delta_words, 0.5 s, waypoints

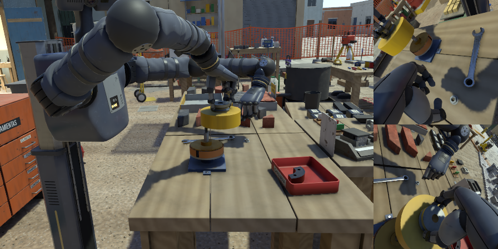R 97 213 921, 0 100 0, 75 0 66, 49, tips 16 14 125, 24 78 126, 6 79 126, -10 42 56, -22 42 51. L 218 329 1106, 0 100 0, 70 0 72, 15, tips 17 -26 106, 17 -68 107, 6 -44 74, -10 -41 66, -21 -38 59. Base. Camera 415, -1 29 96, 100 5 0

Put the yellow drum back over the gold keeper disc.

R left 47 up 2 near 9 tipaway 0 close 15t501537489i498481496m500482494r500501499l500500500 L right 0 tipaway 0 open 1t500499501i500500500m500500500r500500500l501500499 B500500500
